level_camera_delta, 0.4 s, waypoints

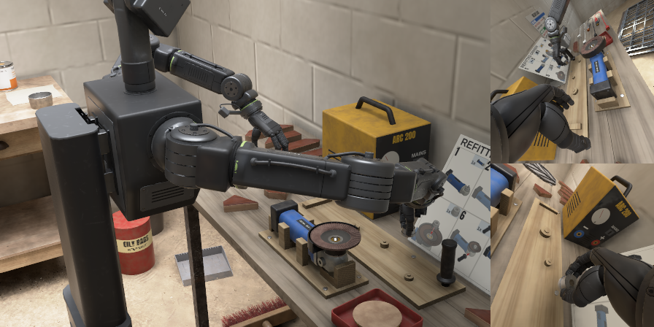R 346 767 1286, 0 100 0, 8 0 100, 22, tips 13 22 104, 20 55 105, 5 57 105, -8 35 47, -18 35 43. L 25 677 1550, 0 100 0, -84 0 55, 62, tips 13 -2 104, 17 -76 105, 3 -77 105, -10 -77 102, -23 -76 91. Base. Camera 856, -2 41 91, 100 5 0

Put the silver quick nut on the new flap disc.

R472429492500483500485t501513496i499495498m501492498r500500500l500500500 L500500500500500500501t500500500i500500500r500500500l500498499 B500500500
